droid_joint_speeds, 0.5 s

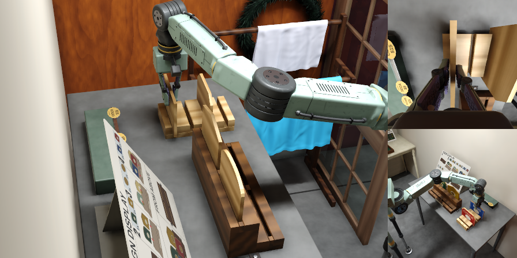R joints -29 103 88 74 -101 -96 20, 825 -96 108, 0 0 -100, -91 -41 0, 13. Torso joints 615. Base. Camera 538 1165 1006, 13 -78 -62, -98 -19 2

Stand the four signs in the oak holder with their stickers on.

[0.00, 0.00, 0.00, 0.00, 0.00, 0.00, 0.00, 1.00, 0.000, 0.000, 0.000, 0.000]
